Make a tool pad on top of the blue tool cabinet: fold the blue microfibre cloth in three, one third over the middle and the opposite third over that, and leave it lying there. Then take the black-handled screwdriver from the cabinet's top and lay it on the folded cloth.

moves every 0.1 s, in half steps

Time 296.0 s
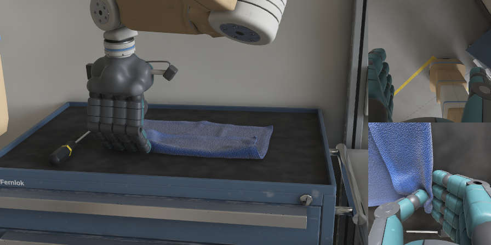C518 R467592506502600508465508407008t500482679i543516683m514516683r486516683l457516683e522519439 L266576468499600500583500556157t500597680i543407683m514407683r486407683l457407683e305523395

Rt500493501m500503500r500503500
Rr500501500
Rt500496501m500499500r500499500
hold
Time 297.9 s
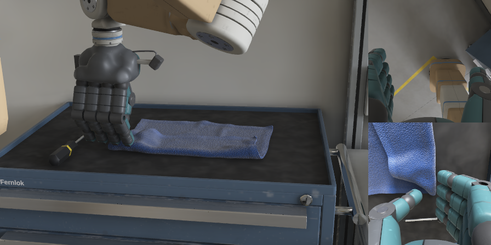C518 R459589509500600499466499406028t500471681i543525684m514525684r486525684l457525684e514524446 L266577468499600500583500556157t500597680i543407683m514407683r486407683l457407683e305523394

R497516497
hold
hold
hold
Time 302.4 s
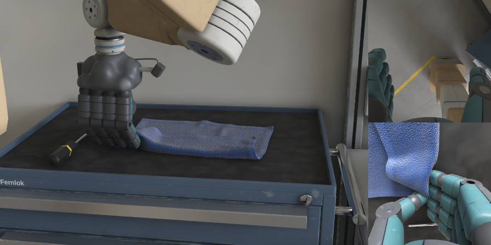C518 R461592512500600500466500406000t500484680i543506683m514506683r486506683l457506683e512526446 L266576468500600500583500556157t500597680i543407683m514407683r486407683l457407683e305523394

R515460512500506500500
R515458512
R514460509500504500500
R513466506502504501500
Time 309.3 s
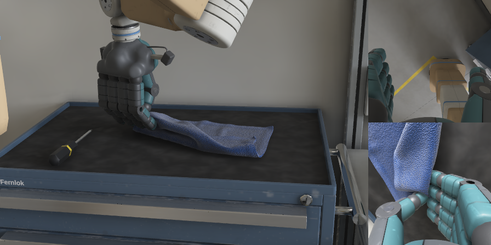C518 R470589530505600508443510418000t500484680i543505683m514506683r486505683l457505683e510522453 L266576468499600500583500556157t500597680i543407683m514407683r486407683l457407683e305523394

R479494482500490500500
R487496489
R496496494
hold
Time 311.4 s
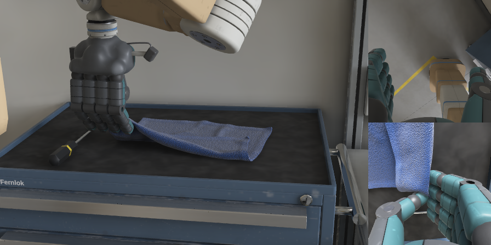C518 R457585512500600500465501406000t500484680i543506683m514506683r486505683l457505683e513523449 L266576468499600500583500556157t500597680i543407683m514407683r486407683l457407683e305523394

hold
R496504492500504500500
R494512487500510500500
R493518485500514500500
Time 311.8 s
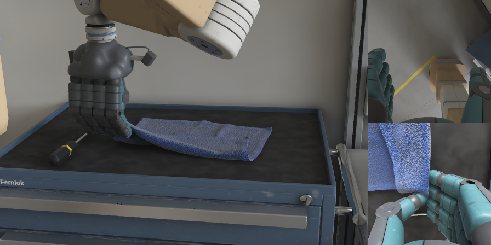C518 R456587511500600500461500408000t500484680i543506683m514506683r486505683l457505683e512525448 L266576468499600500583500556157t500597680i543407683m514407683r486407683l457407683e305523394

R491520484502514501500
R491518484502512501500
R492512487500510500500
R496506492
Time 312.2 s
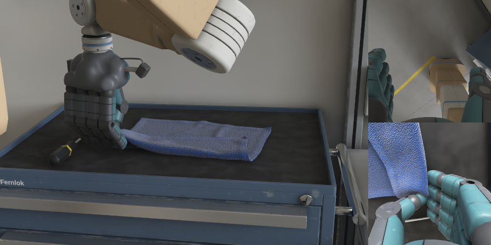C518 R454591508500600500453500412000t500484680i543506683m514506683r486505683l457505683e510530445 L266576468499600500583500556157t500597680i543407683m514407683r486407683l457407683e305523394

hold
hold
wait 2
R499494497
R498490499t500522489i500494496m500494496r500494496l500494496
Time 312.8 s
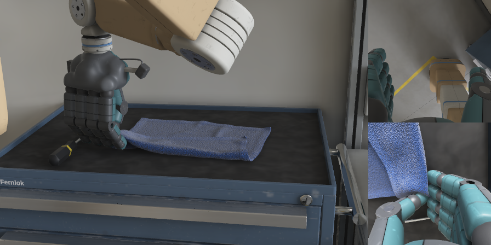C518 R454591509500600500453500412000t500484680i543506683m514506683r486505683l457505683e509530445 L266576468499600500583500556157t500597680i543407683m514407683r486407683l457407683e305523394

R497490501t500503496i500509499m500509499r500509499l500509499
R497490503t500485500i500519500m500519500r500519500l500519500
R497490503t500479501
R499490502t500476503i500518501m500522501r500518501l500518501
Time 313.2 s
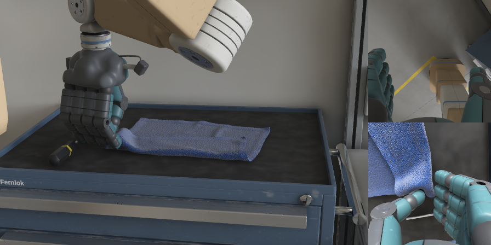C518 R454590510500600500453500412023t500474679i543522683m514522683r486522683l457522683e509530446 L266576468499600500583500556157t500597680i543407683m514407683r486407683l457407683e305523394

R499490502t500486502i500512501m500514501r500512501l500512501
R497488503t500494500m500508500
R489476507501494498500t500498500i500503500r500503500l500503500
R483462513501486498500
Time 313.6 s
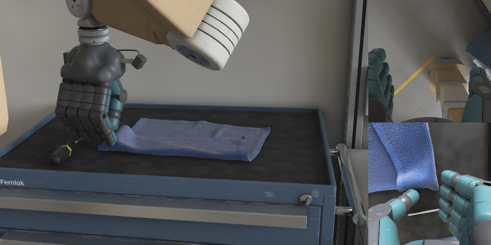C518 R453587511500600500455500411041t500465680i543532684m514532684r486532684l457532684e508529448 L266576468499600500583500556157t500597680i543407683m514407683r486407683l457407683e305523394

R486450527500480500500
R496446541500478500500
R511450553500476500500
R527460558499476502500
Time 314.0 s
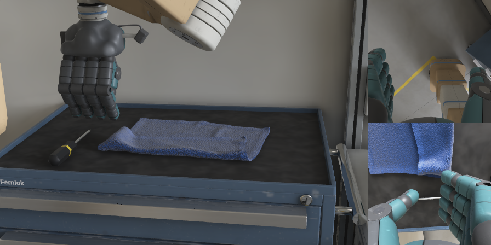C518 R453576522500600500473500404042t500465680i543532684m514532684r486532684l457532684e505523457 L266576468499600500583500556157t500597680i543407683m514407683r486407683l457407683e305523394

R540478561497476501500
R549494559497478501500
R552504558497478501500
R551510554497480501500
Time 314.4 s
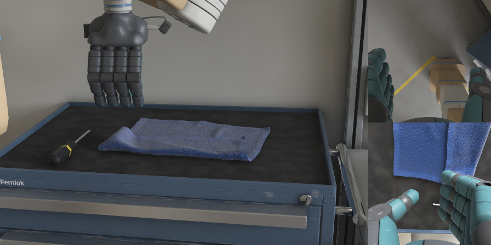C518 R462576534499600496488496401042t500465680i543532684m514532684r486532684l457532684e504517464 L266576468499600500583500556157t500597680i543407683m514407683r486407683l457407683e305523394

R542520549498482499500
R534528543501484498500
R522532535503488499500
R517528525503492499500
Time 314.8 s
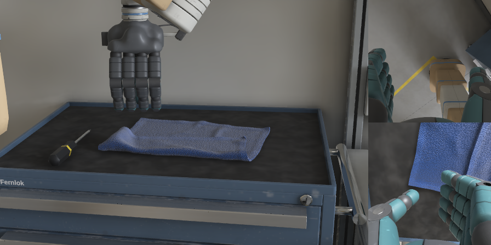C518 R470583546498600494501494400042t500465680i543532684m514532684r486532684l457532684e497517469 L266577468499600500583500556157t500597680i543407683m514407683r486407683l457407683e305523394

R509516511
hold
hold
hold
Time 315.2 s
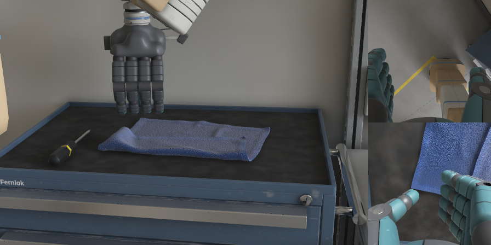C518 R471584547499600495502495400042t500465680i543532684m514532684r486532684l457532684e495518470 L266576468499600500583500556157t500597680i543407683m514407683r486407683l457407683e305523394

R499508496
R498522493501500498500
R498526493
R498520493
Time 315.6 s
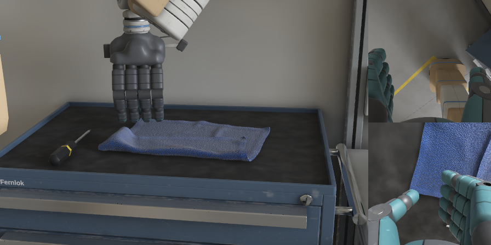C518 R470589547500600495502495400042t500465680i543532684m514532684r486532684l457532684e494520469 L266576468499600500583500556157t500597680i543407683m514407683r486407683l457407683e305523394

R500508494
R500500494
hold
R499496496502500501500
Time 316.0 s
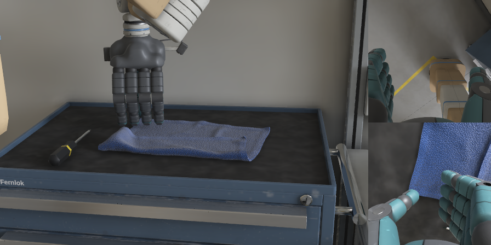C518 R470590547500600495502495400042t500465680i543532684m514532684r486532684l457532684e494521469 L266576468499600500583500556157t500597680i543407683m514407683r486407683l457407683e305523394

hold
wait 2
R501498496
R501504496
R499508496
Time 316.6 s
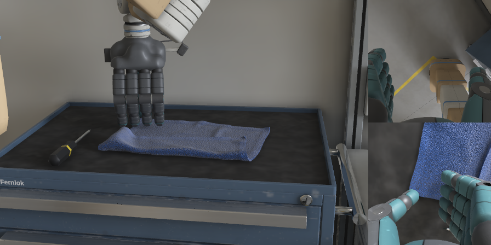C518 R471591547499600496502496400042t500465680i543532684m514532684r486532684l457532684e494521468 L266576468499600500583500556157t500597680i543407683m514407683r486407683l457407683e305523394

R499506497
R499506496
R499506496
R499494496
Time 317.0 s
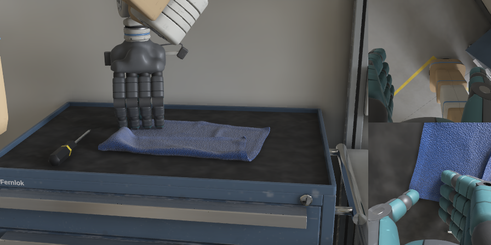C518 R470593547499600496502496400041t500465680i543532684m514532684r486532684l457532684e493522468 L266576468499600500583500556157t500597680i543407683m514407683r486407683l457407683e305523394

hold
hold
hold
R499496496
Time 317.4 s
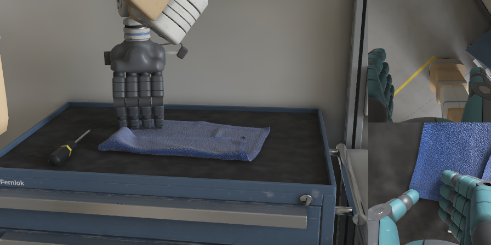C518 R470593547499600496502496400041t500465680i543532684m514532684r486532684l457532684e493522468 L266576468499600500583500556157t500597680i543407683m514407683r486407683l457407683e305523394

hold
Rt500500501i500499500m500499500r500499500l500499500
R500496494t500504500i500495500m500495500r500495500l500495500
R501496492
R499496489t500505500i500495500m500495500r500495500l500495500
R499496489t500505500i500495500m500495500r500495500l500495500
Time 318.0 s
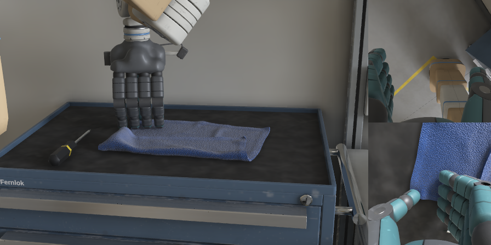C518 R470593546499600496502496400034t500467680i543528684m514528684r486528684l457528684e494522468 L266576468499600500583500556157t500597680i543407683m514407683r486407683l457407683e305523394

R499496489t500505500i500495500m500495500r500495500l500495500
R501496490t500505500i500495500m500495500r500495500l500495500
R501496490t500505500i500495500m500495500r500495500l500495500
R499496489t500505500i500495500m500495500r500495500l500495500
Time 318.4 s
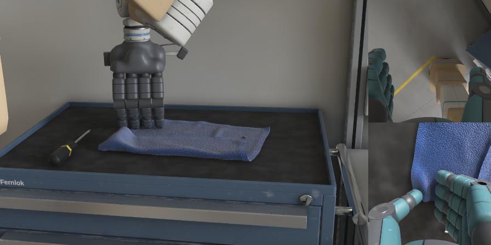C518 R470593545499600496502496400024t500472680i543522683m514522683r486522683l457522683e495522467 L266576468499600500583500556157t500597680i543407683m514407683r486407683l457407683e305523394

R499496489t500505500i500495500m500495500r500495500l500495500
R501496492t500505500i500495500m500495500r500495500l500495500
R501496492t500504500i500495500m500495500r500495500l500495500
R499496491t500504500i500495500m500495500r500495500l500495500
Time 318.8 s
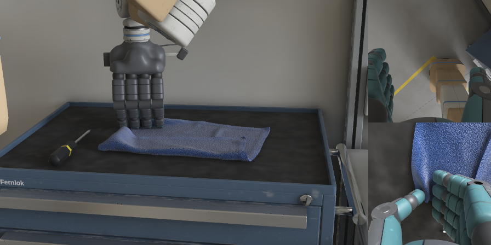C518 R470593543499600496502496400013t500477680i543516683m514516683r486516683l457516683e496523466 L266576468499600500583500556157t500597680i543407683m514407683r486407683l457407683e305523394

R499496489t500504500i500495500m500495500r500495500l500495500
R501496490t500504500i500495500m500495500r500495500l500495500
R501496490t500504500i500495500m500495500r500495500l500495500
R501496492t500504500i500495500m500495500r500495500l500495500
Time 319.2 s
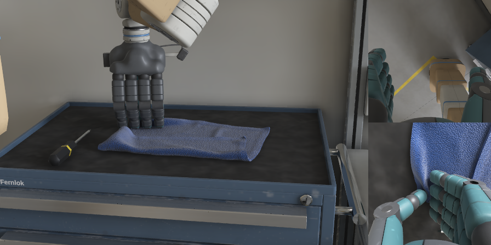C518 R470593542499600496502496400005t500480680i543511684m514511684r486511684l457511684e497523465 L266576468499600500583500556157t500597680i543407683m514407683r486407683l457407683e305523394

R501496492t500504500i500495500m500495500r500495500l500495500
Rt500505500i500495500m500495500r500495500l500495500
R499496496t500502499i500499499m500499499r500499499l500499499
Rt500514494i500494497m500494497r500494497l500494497
Rt500524488i500489495m500489495r500489495l500489495
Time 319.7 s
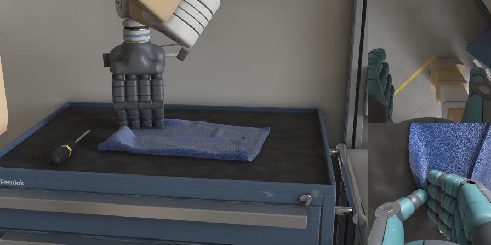C518 R471593541499600496502496400000t500482680i543507683m514507683r486507683l457507683e498523464 L266576468499600500583500556157t500597680i543407683m514407683r486407683l457407683e305523394

Rt500530484i500486494m500486494r500486494l500486494
Rt500529485
hold
R507492486500504500500
R516486472502512501500
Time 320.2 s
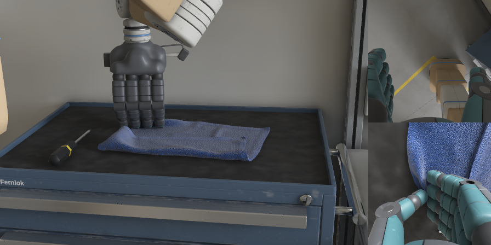C518 R471592540499600496499496400000t500483680i543505683m514505683r486505683l457505683e499523464 L266577468500600500583500556157t500597680i543407683m514407683r486407683l457407683e305523394

R528480457504522499500
R533478448504526499500
R536478445503526499500
R535478447502526501500
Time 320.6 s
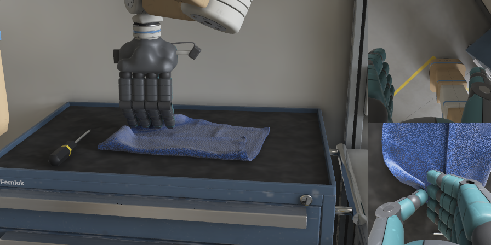C518 R478589531500600499482499402000t500483680i543505683m514505683r486505683l457505683e513517455 L266576468500600500583500556157t500597680i543407683m514407683r486407683l457407683e305523394

R529480453502524501500
R524482462502520501500
R515488475500512500500
hold
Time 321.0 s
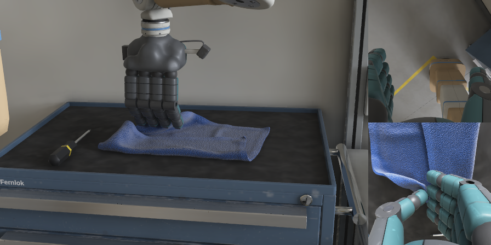C518 R483587523500600500468500405000t500483680i543505683m514505683r486505683l457505683e522508450 L266576468500600500583500556157t500597680i543407683m514407683r486407683l457407683e305523394

hold
hold
hold
R502494494
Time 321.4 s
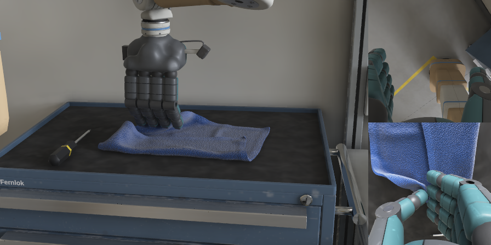C518 R483587523500600499468499405000t500483680i543505683m514505683r486505683l457505683e522508450 L266576468499600500583500556157t500597680i543407683m514407683r486407683l457407683e305523394

R499492489500506500500
R491488476500520500500
R485482463503534499500
R480476449503548499500
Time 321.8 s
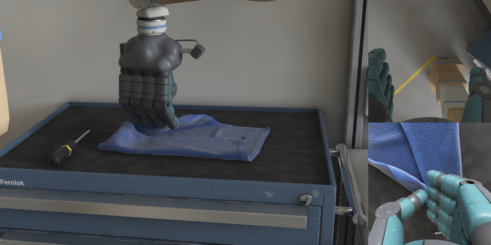C518 R481584517501600500451500413000t500483680i543505683m514505683r486505683l457505683e525505448 L266577468500600500583500556157t500597680i543407683m514407683r486407683l457407683e305523394

R474474440502558501500
R470478439501562503500
R466482444499564502500
R462490451499564502500
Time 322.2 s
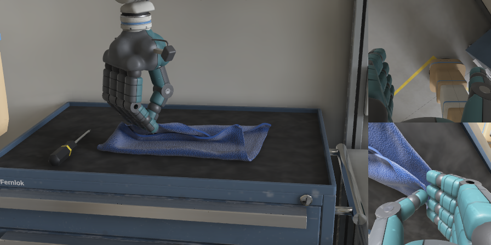C518 R475581506501600501420501440000t500483680i543505683m514505683r486505683l457505683e530497445 L266576468500600500583500556157t500597680i543407683m514407683r486407683l457407683e305523394

R462496457499558502500
R467498465499548502500
R478498478500534500500
R489498488497516501500
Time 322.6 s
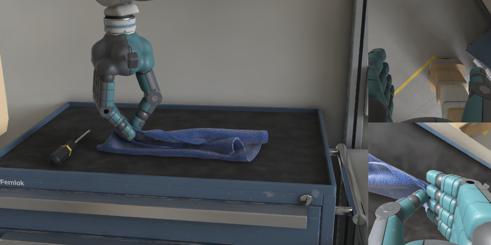C518 R467581499501600501403501474000t500484680i543505683m514505683r486505683l457505683e529502443 L266576468499600500583500556157t500597680i543407683m514407683r486407683l457407683e305523395

hold
R501496496
hold
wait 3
R500496494
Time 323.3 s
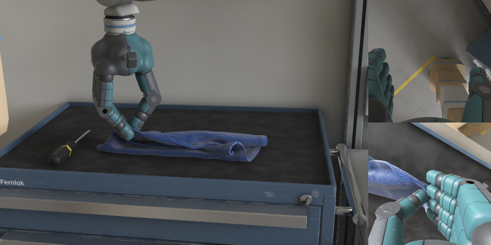C518 R467581499500600500403500474000t500484680i543505683m514505683r486505683l457505683e529503443 L266576468499600500583500556157t500597680i543407683m514407683r486407683l457407683e305523395

hold
hold
hold
hold
R500494519503502499500
